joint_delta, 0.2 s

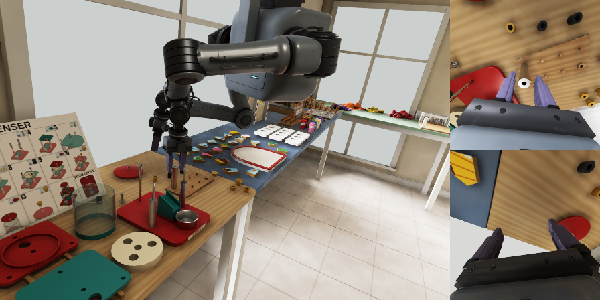R joints -32 1 14 134 14 -97 -1, 255 -368 98, 10 -13 -99, 42 90 -8, 94. L joints 82 -16 -117 95 -67 -10 -69, 260 -113 93, 0 1 -100, -100 0 0, 40. Torso joints 641. Base. Camera 632 794 550, -51 -79 -35, -86 50 12

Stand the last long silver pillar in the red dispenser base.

L495499494494506496496500 B500500500
